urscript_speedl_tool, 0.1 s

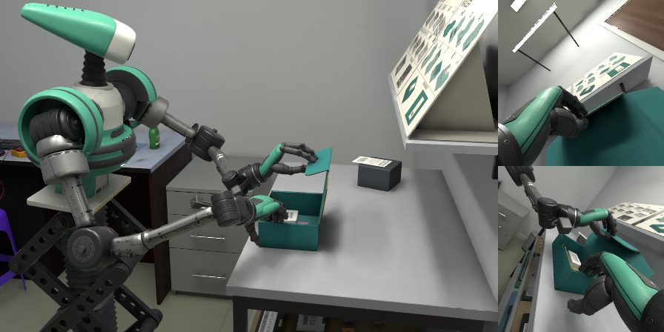R 36 572 1277, 28 88 40, 47 -48 74, 62, tips 15 8 125, 21 85 126, 4 85 125, -12 86 122, -28 88 109. L 158 441 1398, 97 13 -20, -13 99 1, 6, tips 15 -38 124, 22 -58 126, 4 -60 129, -13 -57 122, -27 -58 109. Base. Camera 636, 0 30 95, 100 1 0

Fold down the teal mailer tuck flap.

speedl(in_tool([0.000, 0.000, 0.000, 0.00, 0.00, 0.00]), a=5) # right
rq_move(130) # right
set_thumb([0.000, 0.000, 0.000]) # right
set_index([0.000, 0.000, 0.000]) # right
set_middle([0.000, 0.000, 0.000]) # right
set_ring([0.000, 0.000, 0.000]) # right
set_little([0.000, 0.000, 0.000]) # right
speedl(in_tool([-0.001, -0.070, -0.085, -0.48, 0.00, -0.04]), a=5) # left
rq_move(225) # left
set_thumb([0.000, 0.013, 0.000]) # left
set_index([0.001, -0.015, 0.000]) # left
set_middle([-0.001, -0.014, 0.000]) # left
set_ring([-0.001, -0.015, 0.000]) # left
set_little([0.000, -0.014, 0.000]) # left
set_base([0.000, 0.000, 0.00])
